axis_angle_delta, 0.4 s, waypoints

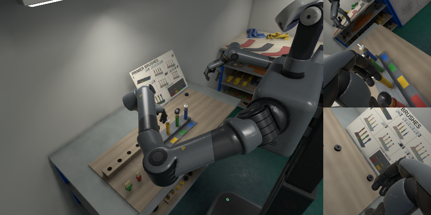R 471 -391 175, 0 0 -100, 94 35 0, 34, tips 17 21 124, 26 72 125, 6 72 124, -13 40 66. L 514 144 182, 0 0 -100, 19 98 0, 45, tips 17 -16 123, 26 -77 125, 6 -77 125, -13 -41 66. Camera 38 711 875, 48 -61 -63, -81 -58 -6

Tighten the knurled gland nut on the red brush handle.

right position: 0.0 -0.1 0.0; gripper: 3.4; thumb: 0.0 0.0 0.0; index: 0.0 0.0 0.0; middle: 0.0 0.0 0.0; ring: 0.0 0.0 -0.1
left position: 0.0 0.0 -0.2; rotation: 0.01 0.01 1.00 8.3; gripper: 4.5; thumb: 0.1 0.0 0.1; index: 0.0 0.1 0.0; middle: 0.0 0.0 0.0; ring: 0.0 0.0 0.0
